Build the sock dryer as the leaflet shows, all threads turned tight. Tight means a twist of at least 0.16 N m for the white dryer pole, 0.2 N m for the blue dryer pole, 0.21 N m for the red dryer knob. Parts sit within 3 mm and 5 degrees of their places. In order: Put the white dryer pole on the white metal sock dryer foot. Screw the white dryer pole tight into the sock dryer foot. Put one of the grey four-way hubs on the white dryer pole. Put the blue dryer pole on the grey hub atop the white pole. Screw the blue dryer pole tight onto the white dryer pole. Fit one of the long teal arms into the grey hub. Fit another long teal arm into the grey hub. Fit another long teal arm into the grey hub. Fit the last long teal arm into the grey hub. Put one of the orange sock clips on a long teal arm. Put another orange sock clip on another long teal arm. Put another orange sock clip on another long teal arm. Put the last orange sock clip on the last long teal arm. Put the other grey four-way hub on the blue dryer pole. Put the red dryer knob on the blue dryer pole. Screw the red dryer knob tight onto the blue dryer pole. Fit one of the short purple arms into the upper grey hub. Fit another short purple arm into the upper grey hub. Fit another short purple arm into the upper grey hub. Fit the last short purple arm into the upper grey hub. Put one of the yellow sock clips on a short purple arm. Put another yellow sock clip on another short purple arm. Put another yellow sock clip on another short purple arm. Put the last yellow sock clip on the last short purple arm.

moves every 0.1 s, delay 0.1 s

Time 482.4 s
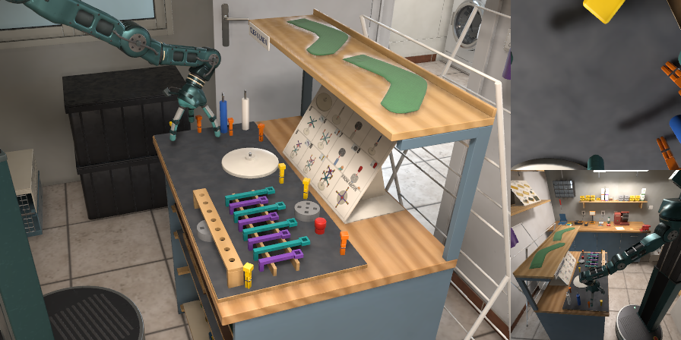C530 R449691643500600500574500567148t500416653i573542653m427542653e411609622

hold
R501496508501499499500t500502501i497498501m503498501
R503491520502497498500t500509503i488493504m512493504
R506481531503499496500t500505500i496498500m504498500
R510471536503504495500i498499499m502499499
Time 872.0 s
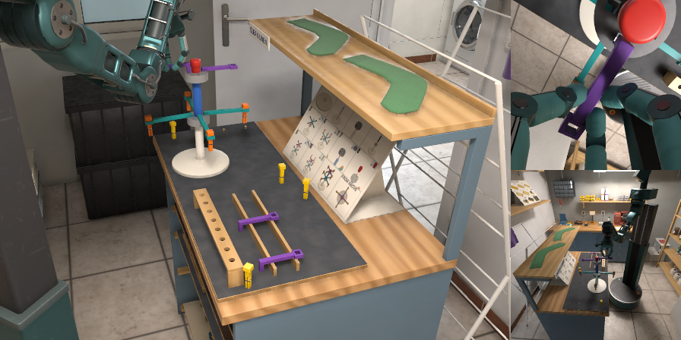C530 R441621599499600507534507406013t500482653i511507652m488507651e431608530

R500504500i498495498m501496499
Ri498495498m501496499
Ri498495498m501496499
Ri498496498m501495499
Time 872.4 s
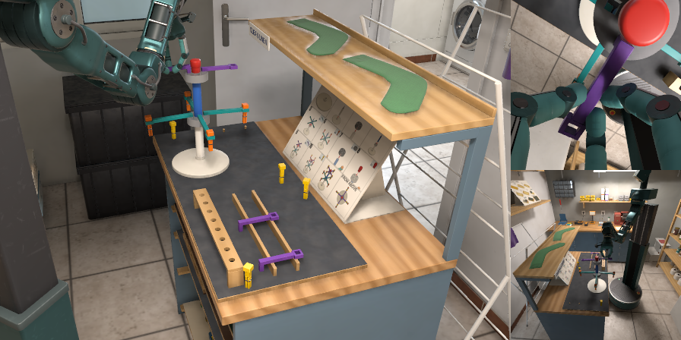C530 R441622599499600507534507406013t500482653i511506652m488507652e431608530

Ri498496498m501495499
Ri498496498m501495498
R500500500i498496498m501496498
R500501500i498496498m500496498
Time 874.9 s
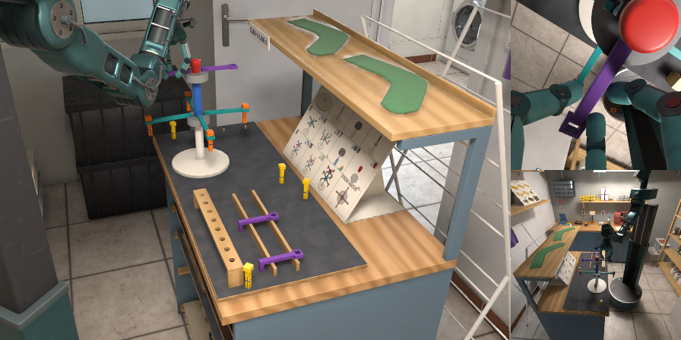C530 R441625599497600506534506406026t500478652i518510652m482510652e432609529

R500486500i501501500m499500500
R502475497500500499500
R512478485498498498500
R524491471495497498500
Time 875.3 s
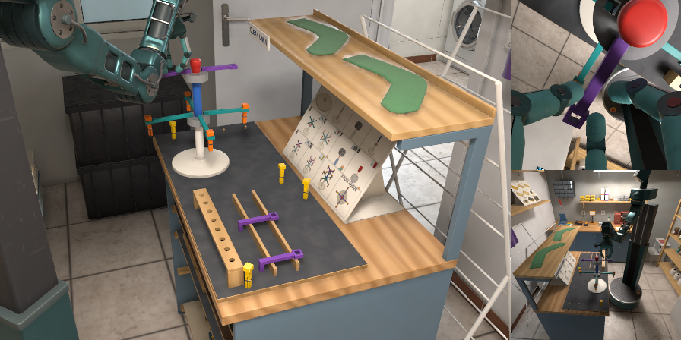C530 R442620598498600506534507406026t500478652i519511653m481511652e432606531

R531505465495496499500
R533516464497496499500t500499500
R532523465498497500500
R531525465499497500500
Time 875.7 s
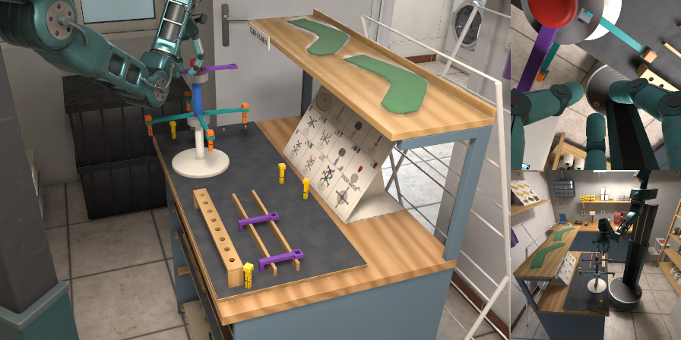C530 R455622583500600501540501408027t500478652i519511653m481511652e441611523

R530526466
R529526466
R528527465500499500500
R528526465m499501500
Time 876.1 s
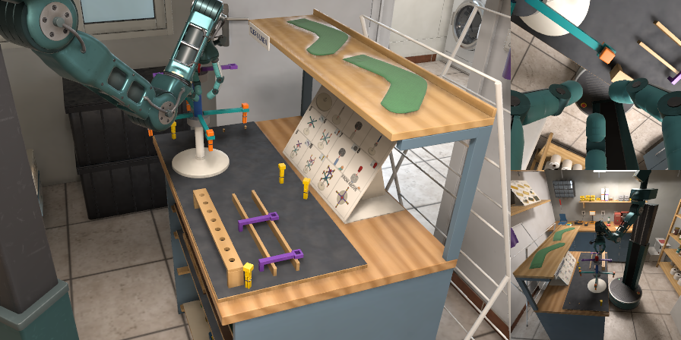C530 R466632571500600500542500409028t500477652i519511653m481511652e444617514

R528527464
R528526464
R527526464
R526526463499501500500
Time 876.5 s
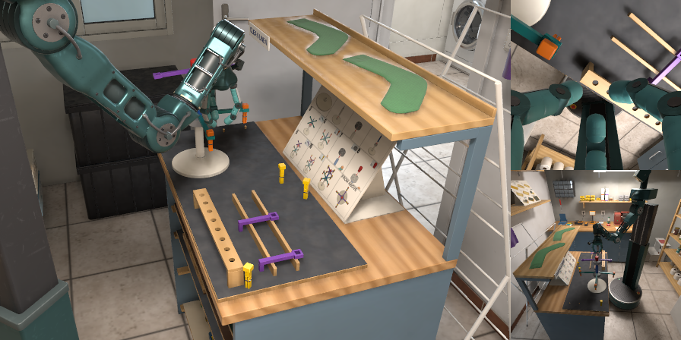C530 R480644554500600501543501409028t500477652i519511653m480511652e447624499

R525526462
R525525461
R524524461500501500500
R524524461i501501500
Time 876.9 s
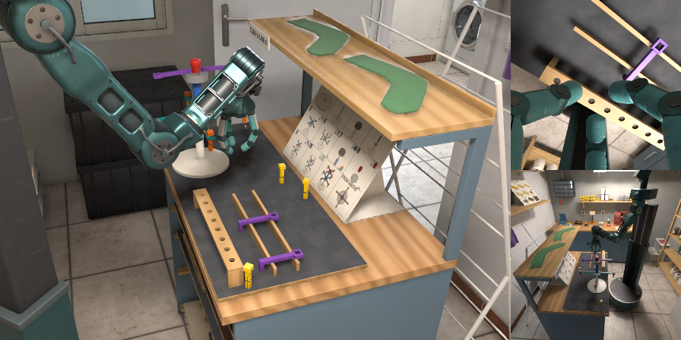C530 R491655537500600500542500409028t500477652i519511653m480511652e448627489

R524524460500501499500
R523523459499502499500
R522523459
R521523459500501500500
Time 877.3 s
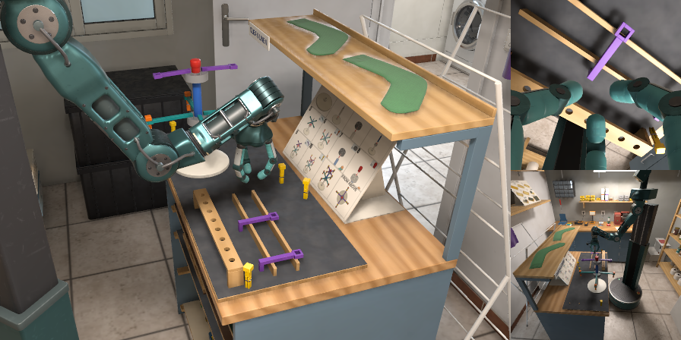C530 R500664523500600501540501408029t500477652i520512653m480511652e449629483

R521523458500502500500
R521523458
R520523458499503500500
R519523459500503499500
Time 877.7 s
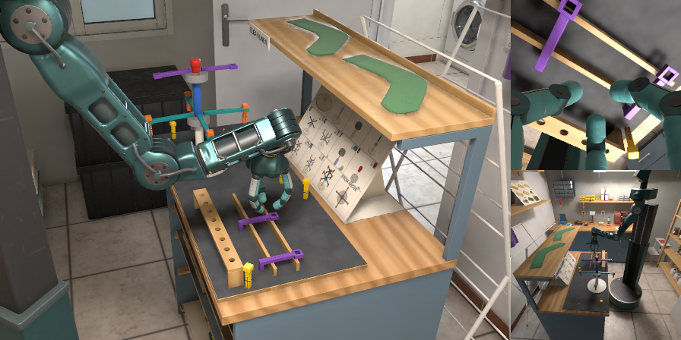C530 R509674505500600501538501407029t500477652i520512653m480511652e452628475

R516522462500503499500
R513522466
R510521476499502499500
R506519486
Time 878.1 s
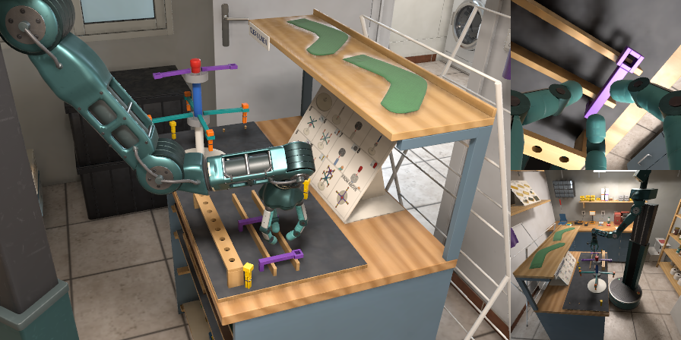C530 R517685487500600501534501406029t500477652i520512653m480511652e457626468

R502512494
hold
hold
hold
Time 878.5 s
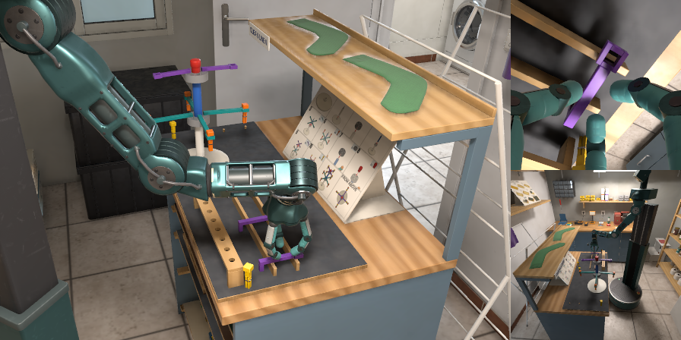C530 R518689485501600500533500406029t500477652i520512653m480511652e457626467

hold
R501506500
R502511500
R502512500
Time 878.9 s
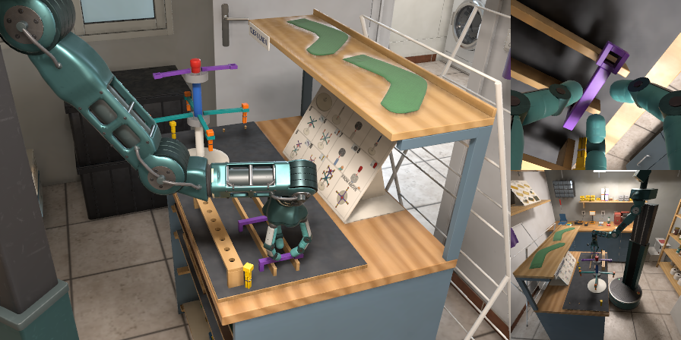C530 R518691485500600500533500406029t500477652i520512653m480511652e458625467

R501509500
R500507500
R499504500
hold
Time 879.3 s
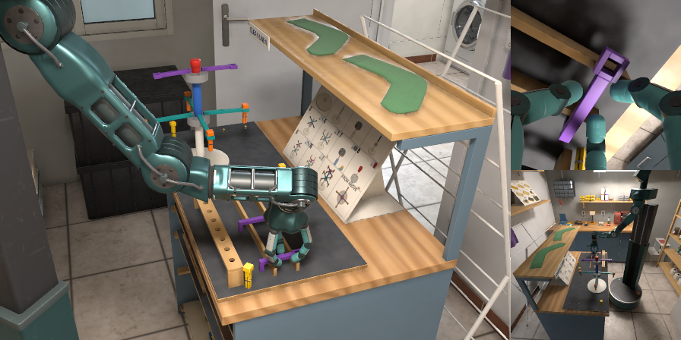C530 R518694485501600500533500406029t500477652i520512653m480511652e459625467

hold
hold
Rt500505500i496497500m504497500
hold
Rt500505500i495497500m504497500
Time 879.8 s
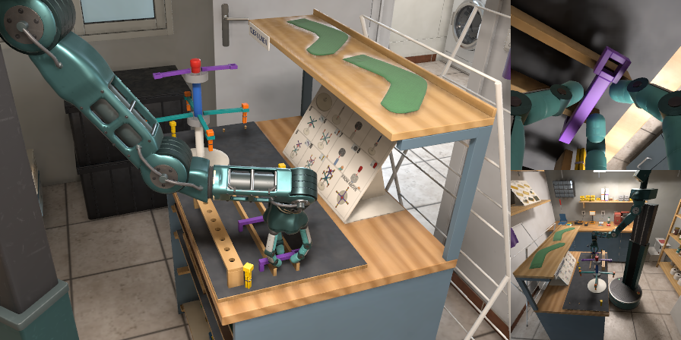C530 R518695485501600500533500406023t500481653i518510653m483510653e459625467

R500500500t500505500i495497500m505497500
Rt500501500i495497500m505497500
Ri499500500m505497500
Rt500500499m506496499
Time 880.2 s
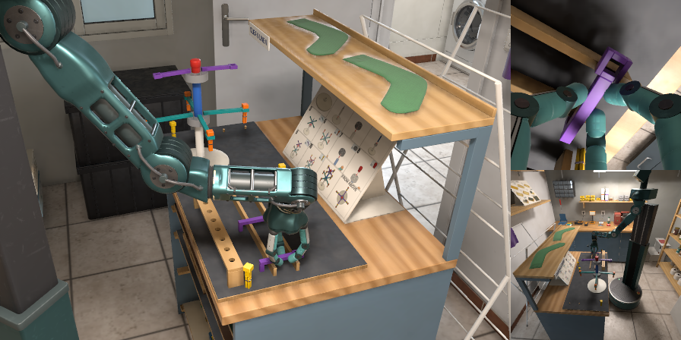C530 R518694485501600500533500406017t500482653i514508653m486508653e459625467

Rm506496499
Rt500503499i497498499m503498498
Rt500507497i492496496m506497496
Rt500508497i492495496m506496496
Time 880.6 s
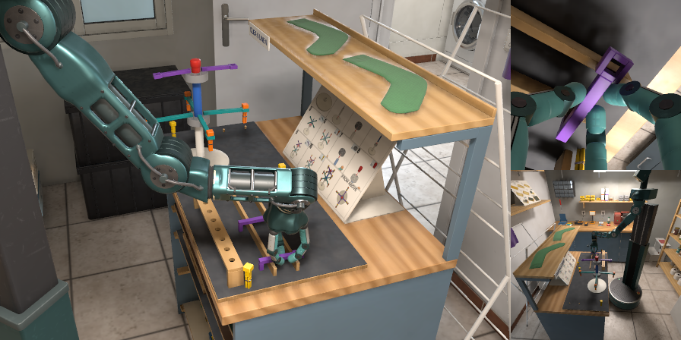C530 R518695485501600500533500406015t500481653i514508653m489506653e459625467

Rt500508497i494496497
Rt500507497i497498498m505496497
Ri497498499m505496497
Rm505496497
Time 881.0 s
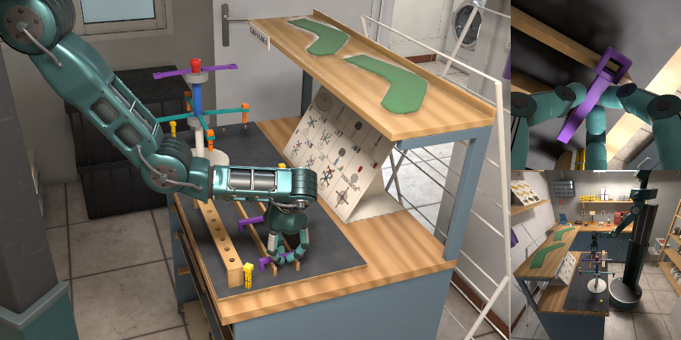C530 R518695485501600500533500406012t500482653i511506651m490506652e459625467

Ri497497499m504496497
Ri497497498m504495497
R500492500i497497498m504495497
R500479500500501500500t500508497i498497498m503495498
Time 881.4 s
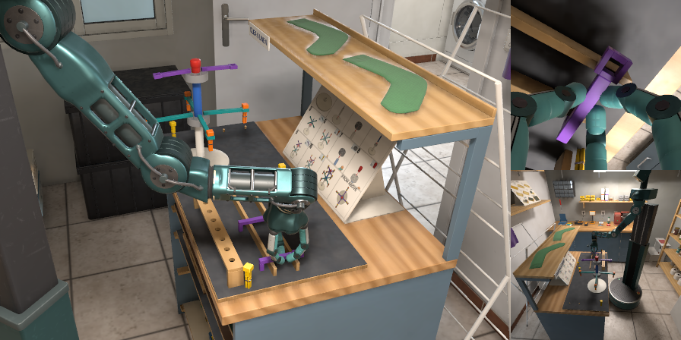C530 R518693485501600500533500406012t500482653i511506652m490506652e459625467

R501473506500495501500i498497499m503495498
R503476516500485502500i498496499m503495498
R506484527500476502500i498496499m503495498
R506494533500471501500i498496499m503494498
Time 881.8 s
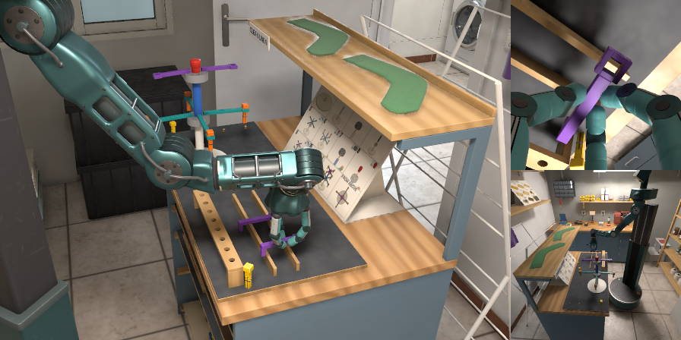C530 R519684491499600500550501413012t500482653i511506652m490506652e463621471

R504499534500468501500i498496498m503494497
R501501533500468501500i498496498m503494497
R498501532500469500500i499496498m503494497
R495501530500469499500i499496499m502495498
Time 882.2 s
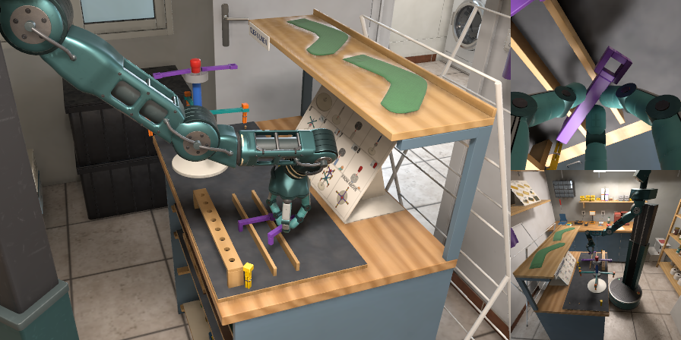C530 R520684505498600499584501445012t500482653i511506652m490506652e473610481

R494500528501468499500i499496499m502495498
R493499526501469499500i499496499m502495498
R492498524501469499500i499495498m503495498
R491498523500469498500i499495498m503495498
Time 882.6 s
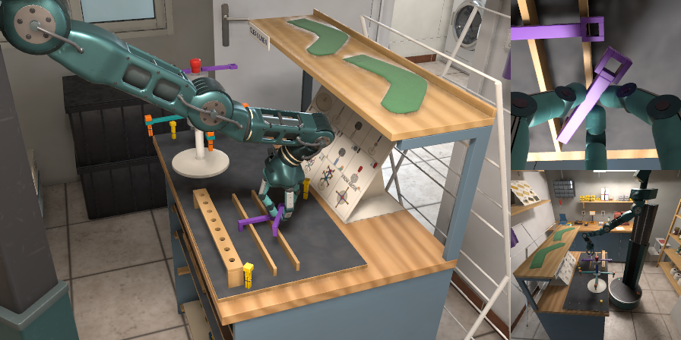C530 R517684515500600500598500482012t500482653i511506652m490506652e477603490

R491496522500469498500i499495498m503495498e503481526
R490495522500468499500i499495499m503495498e498485525
R492493520500471499500t500508496i499496499m503495498e499483524
R493495517500476500500i499496499m503495498e495491518
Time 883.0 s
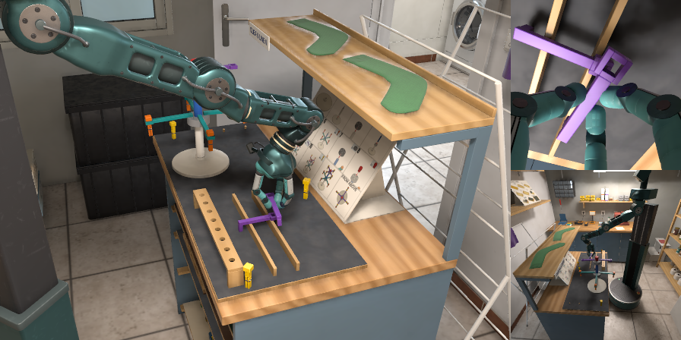C530 R514683524502600501596498529012t500482653i511506652m490506652e477595500

R494494514500479500500i499495499m503495498e491504512
R494495514500480500500i499495499m503495498
R495494516500477500500i499495499m503495498e495489516
R494493518500475500500i499495499m503495498e497482520
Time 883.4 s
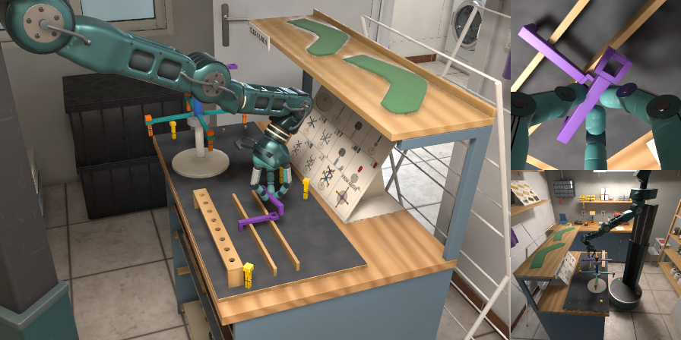C530 R511680531502600502579497561012t500482653i511506652m490506652e474593509

R494490520499473500500i499495499m503495498e490496518
R494489522499471500500i499495499m503495498e484504516
R494489523499470500500i499495499m503495498e486500517
R494487525499469500500i499495498m503495497e489490520
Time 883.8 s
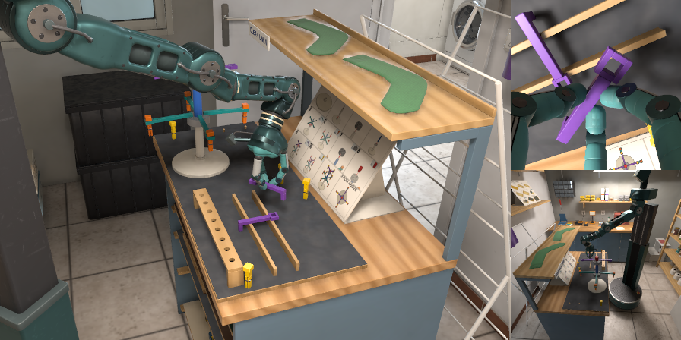C530 R509676539501600501552498585012t500482653i511506652m490506652e471592514

R494486526499469500500i499495498m503495497e486496518
R493484526499469500500i499495499m503495498e482507515
R491483526499469501500i499495499m503495498e480512511
R491480528499468501500i499495499m503495498e480511511
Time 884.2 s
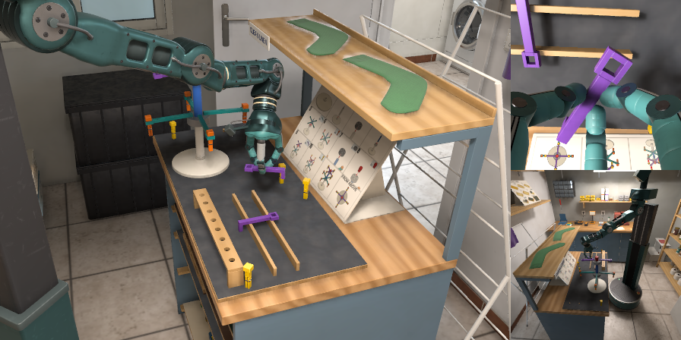C530 R505669551500600500503500600012t500482653i511506652m490506652e462592523

R489478528499468500500i499495499m503495498
R488476528499469500500i499495498m503495498
R485473527499469500500i499495498m503495498
R483469528500468500500i499495498m503495498
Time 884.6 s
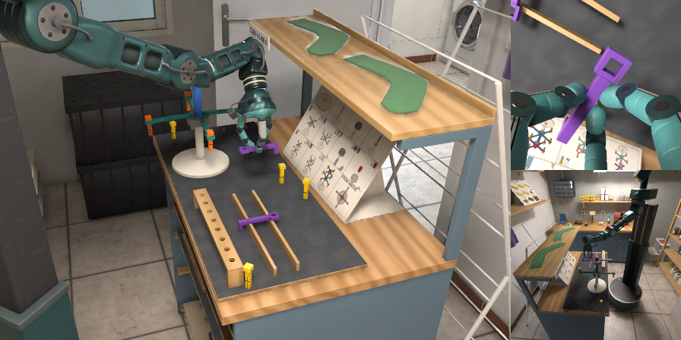C530 R501660562500600499463501593012t500482653i511506652m490506652e456596526

R480467526500469501500i499495499m503495498
R478464524500469501500i499495499m503495498
R475463522500468500500i499495499m503495498
R473462520500468500500i499495499m503495498
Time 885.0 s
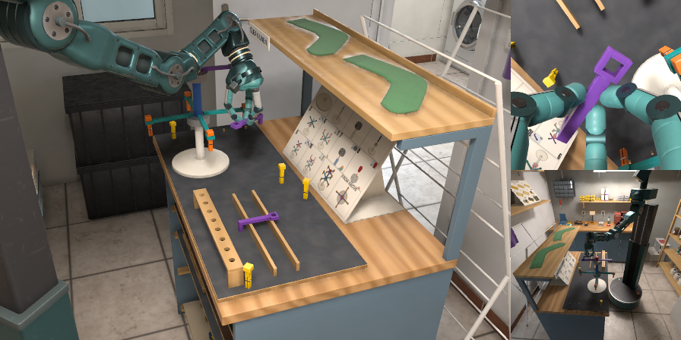C530 R491644574500600499422501562012t500482653i511506652m490506652e445601529

R472461519500469501500i499495499m503495498
R472462517500469501500i499495498m503495497
R472464516501468500500i499495498m503495497
R472466514501468500500i499495498m503495497
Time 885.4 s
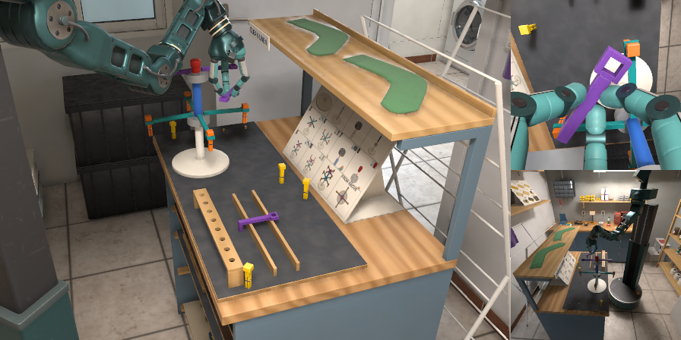C530 R480629580500600499404500526012t500482653i511506652m490506652e440602532

R472469513500469499500i499495499m503495498
R473473512500471498500i499495499m503495498
R476481511501474496500i499495499m503495498
R480488509501478496500i499495499m503495498
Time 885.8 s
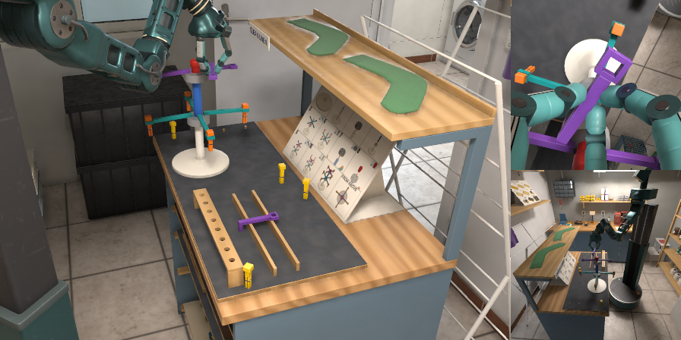C530 R468616586504600501403504478012t500482653i511506652m490506652e432602534

R486500506501484497500i499495499m503495498
R492509504501491498500i499495498m503495498
R497510502500496499500i499495498m503495498
Ri499495498m503495498
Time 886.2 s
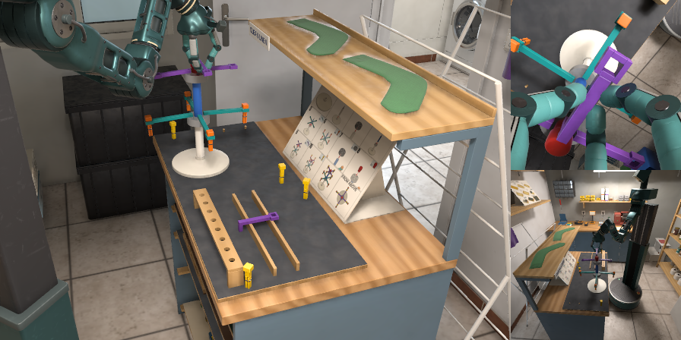C530 R463618588507600503408508462012t500482653i511506652m490506652e429605533

R500501500i499495499m503495498
Ri499495499m503495498
Ri499495499m503495498
Ri499495499m503495498
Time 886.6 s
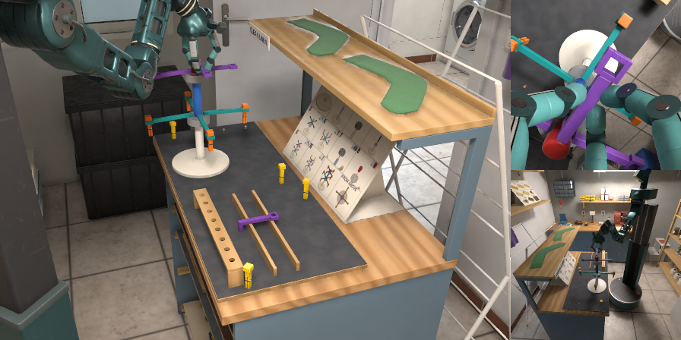C530 R463618588507600503408508462012t500482653i511506652m490506652e429606533

R500500500i499495498m503495497
R500502501500500503500i499495498m503495497
R500504501500500504500i499495498m503495497
R501504501i499495499m503495498
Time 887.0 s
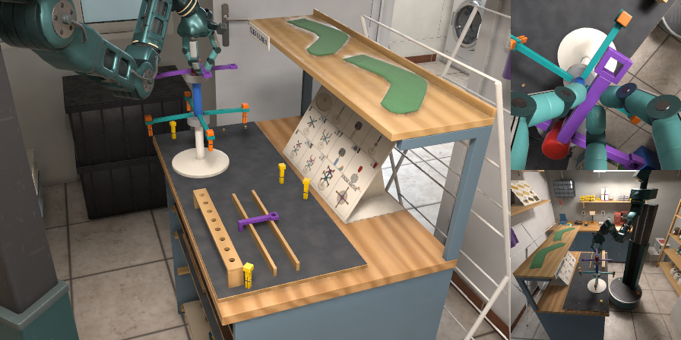C530 R463619589504600503407505462012t500482653i511506652m490506652e430605533

R501504500i499495499m503495498
R500505500i499495499m503495498
R500505500i499495499m503495498
R500504500i499495499m503495498
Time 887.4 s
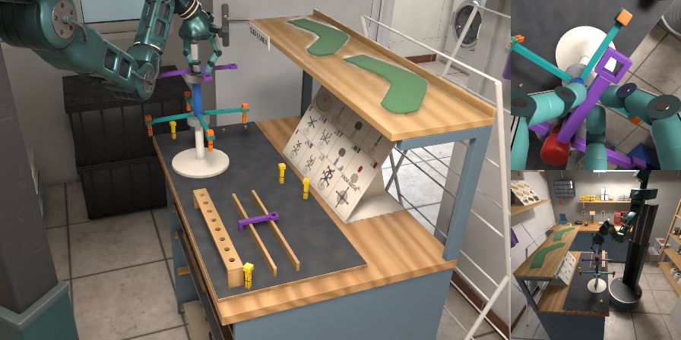C530 R463621589504600503407505462012t500482653i511506652m490506652e430606532

R500503500i499495498m503495498
Ri499495498m503495498
Ri499495498m503495498
Ri499495499m503495498
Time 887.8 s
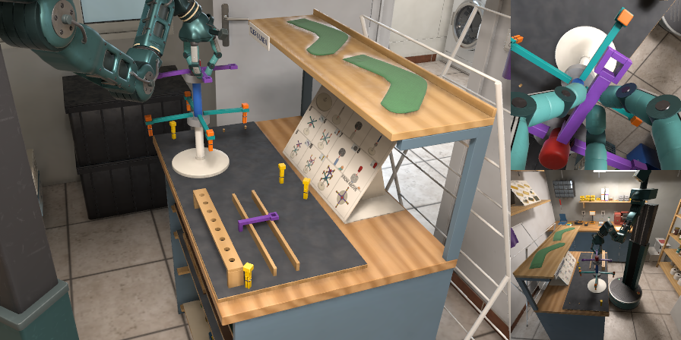C530 R463622589504600503407505462012t500482653i511506652m490506652e430606532

Ri499495499m503495498
Ri499495499m503495498
R500501500i499495499m503495498
R500502500499500500500i499495499m503495498
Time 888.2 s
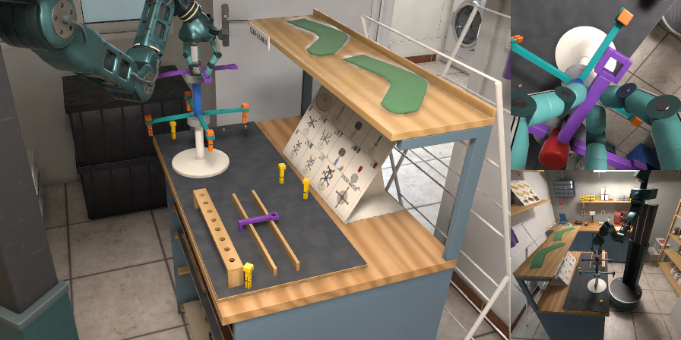C530 R463622589504600503407505462012t500482653i511506652m490506652e430606532

R500503501i499495499m503495498
R499502501498500499500i499495498m503495498
R499503500i499495498m503495498
R500504500500500500500i499495498m503495497
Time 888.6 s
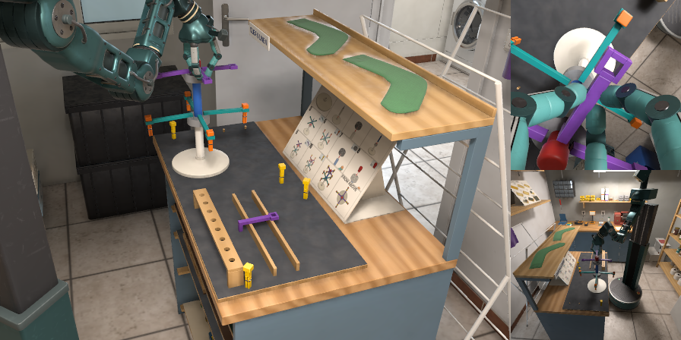C530 R463623589505600501408504462012t500482653i511506652m490506652e429606532

R500504500i499495499m503495498
R500503500500500500500i499495499m503495498
R500503500i499495499m503495498
R500503500i499495498m503495497
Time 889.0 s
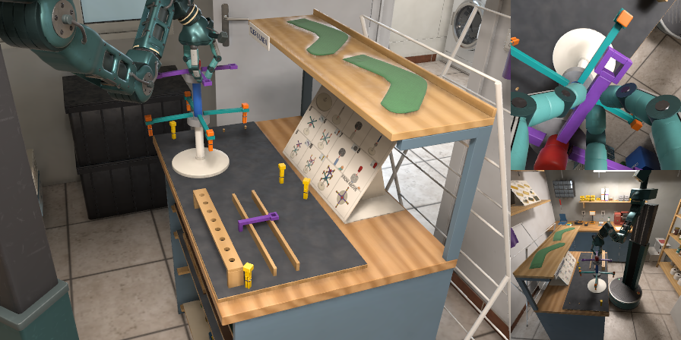C530 R463624589504600501407504462012t500482653i511506652m490506652e429607531

R500502500t500504498i500497499m502497498
R500501500t500501500i500499500m500499500
Rt500499500i501500500m499501500
Rt500499500i502501500m498501500
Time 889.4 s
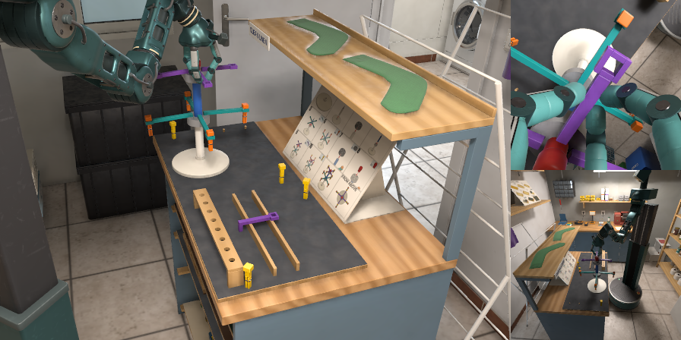C530 R463625589504600501407504462013t500481653i511507652m490506652e429607531

Rt500498499i502501500m498501500
Rt500498499i503502500m497502500
Rt500496499i504502500m496502500
Rt500498500
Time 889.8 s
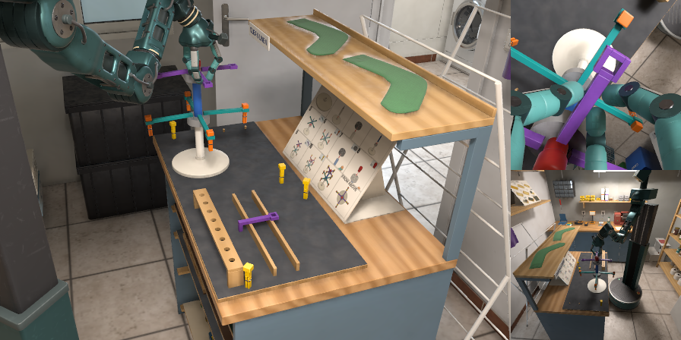C530 R463625589504600501407504462020t500477652i514508652m487508652e429607531

Rt500501500i504502500m495503500
hold
hold
hold
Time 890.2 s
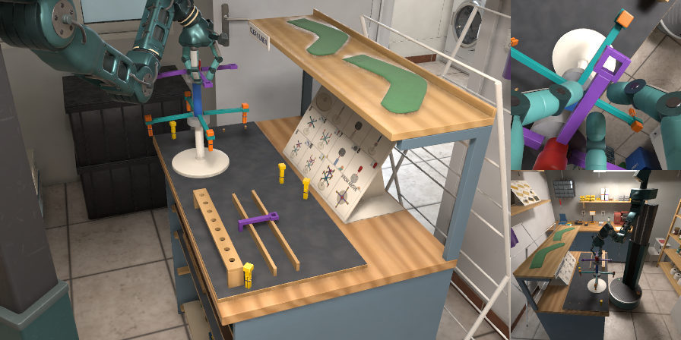C530 R463625589504600501407504462025t500478652i518510652m482510652e429607531

R501486499500501500500i501501500
R505473497500503501500
R518475490501513502500
R531488482501523504500t500499500m499501500
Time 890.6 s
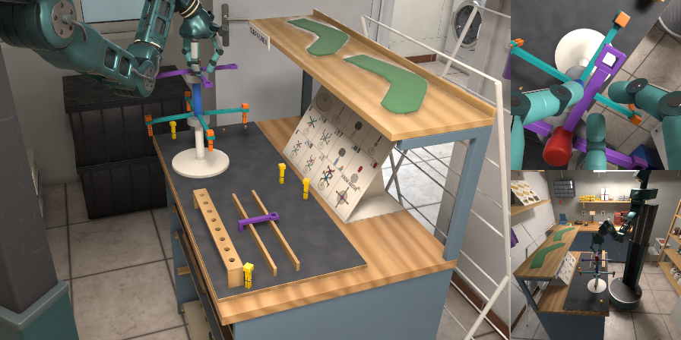C530 R466617587503600501405503470026t500478652i519511652m482511652e432603534

R538504475500529503500
R540516471500530502500
R537529469500529500500
R532537468499527500500
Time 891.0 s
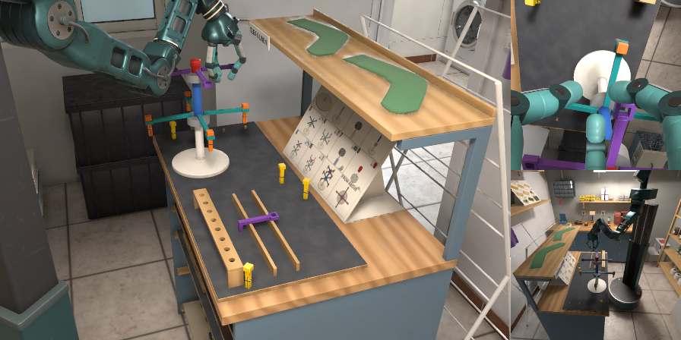C530 R482623576500600501401500512028t500477652i519511652m481511652e441604529

R526541466499525500500
R523542465499524500500i501501500
R521543465500523499500
R519544464500523500500
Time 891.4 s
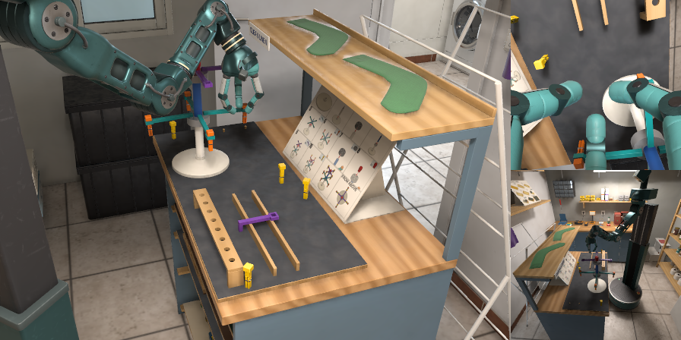C530 R493641561500600501411500546028t500477652i520511652m481511652e445612520

R516545463500523500500
R514545463499523500500t500499500m499500500
R512545463499523500500
R511544463500523500500
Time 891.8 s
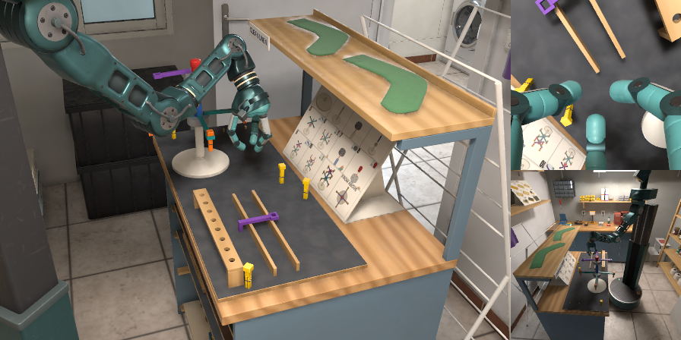C530 R499660546500600500432500574029t500477652i520512652m480511652e446619510

R509544463500522499500
R508544463500521499500
R506540468500518500500
R505536473500515500500
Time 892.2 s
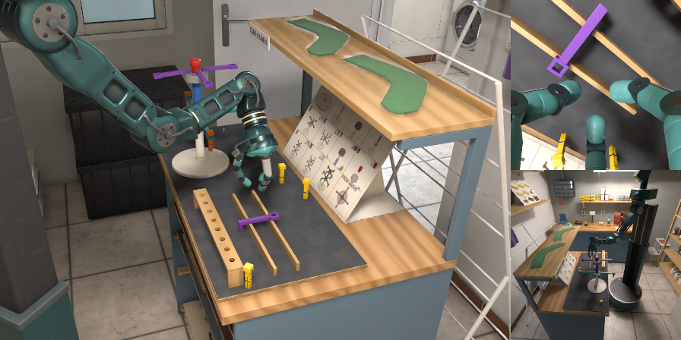C530 R503679531500600500458500591030t500477652i520512652m480512652e447623501

R503531481500510500500
R502525489500506499500
R501514496
R500505499500501500500
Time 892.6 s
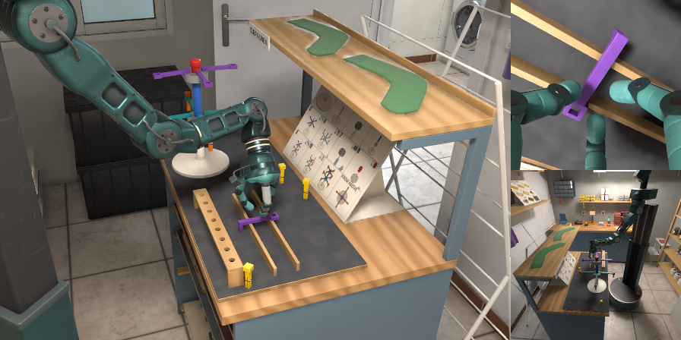C530 R504689525501600500467500595030t500477652i520512652m480512652e448624499

hold
hold
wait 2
R500499501
hold
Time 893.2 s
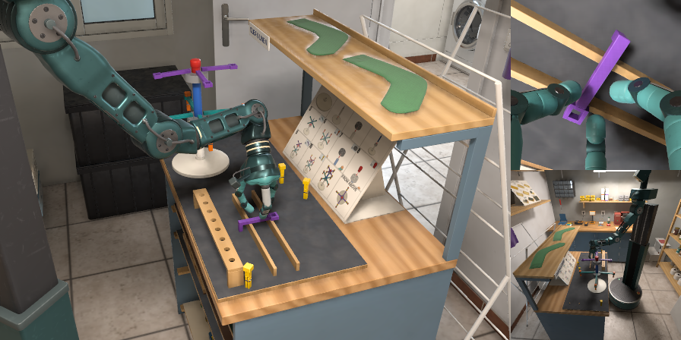C530 R504689525500600500468500595030t500477652i520512652m480512652e448624499

hold
hold
R500506500
R500511500500499500500
R499512500
